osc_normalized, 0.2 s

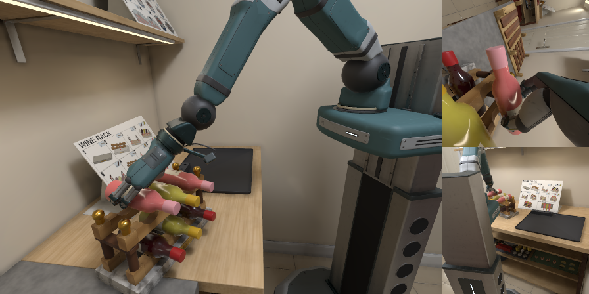R 705 138 202, 52 -39 -76, 56 83 -4, 44, tips 15 18 124, 22 76 125, 4 77 125. Base. Camera 561 595 462, -12 -93 -34, -99 15 -4

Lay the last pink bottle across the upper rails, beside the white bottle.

[0.000, 0.000, 0.000, 0.000, 0.000, 0.000, 0.41, 0.000, 0.000, 0.000, 0.000, 0.000, 0.000, 0.000, 0.000, 0.000, 0.000, 0.000, 0.000]
